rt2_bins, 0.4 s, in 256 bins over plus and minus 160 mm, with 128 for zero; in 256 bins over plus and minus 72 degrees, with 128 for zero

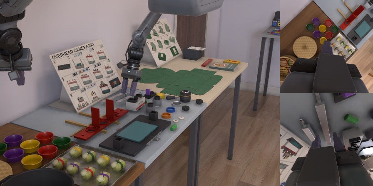R 430 -311 825, 5 31 -95, -99 14 0, 44. L 376 420 1118, 33 -46 -83, -81 -59 0, 0. Base. Camera -474 1170 1480, 46 -81 -35, -87 -49 0

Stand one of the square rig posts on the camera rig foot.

0 127 127 109 128 128 128 136 128 128 128 128 128 128 254 128 128 128
